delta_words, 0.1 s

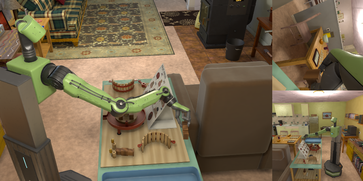R 263 1091 1230, 9 78 -62, 99 -11 0, 11, tips 15 28 124, 15 64 125, 7 45 63, -10 43 56. Base. Camera 1292, -1 57 82, 100 1 0

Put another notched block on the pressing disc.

R left 1 up 24 near 1 tipaway 0 close 11t506543479i509458476m500500500r500500500 B500500500
